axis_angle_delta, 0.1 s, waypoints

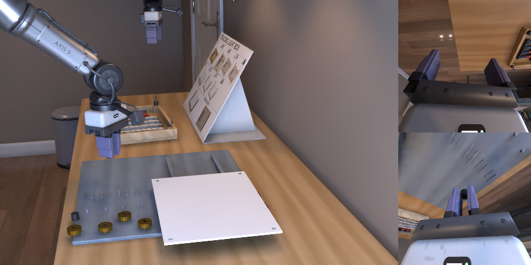R 265 -479 99, 0 -1 -100, -38 -93 1, 14. L 223 405 230, 0 0 -100, 0 -100 0, 94. Base. Camera 595 -1625 521, -10 95 -31, 100 9 -3

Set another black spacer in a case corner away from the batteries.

right position: -1.0 3.1 -0.1; rotation: 0.95 0.32 0.07 0.3; gripper: 0.0
left position: 0.1 0.0 0.0; rotation: -0.89 -0.45 -0.08 0.5
base: 0.0 0.0 0.0
